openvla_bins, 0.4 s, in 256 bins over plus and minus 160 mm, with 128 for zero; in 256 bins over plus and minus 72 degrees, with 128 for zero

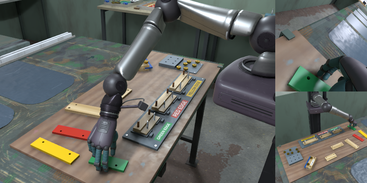R -93 217 799, -1 87 50, -31 47 -83, 55, tips 15 12 124, 24 82 126, 6 82 125, -10 40 66, -22 39 59. Base. Camera 602, 1 -87 -50

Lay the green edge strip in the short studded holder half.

128 128 128 128 128 128 122 128 132 128 128 123 128 128 123 128 128 128 128 128 128 128 128 128 128
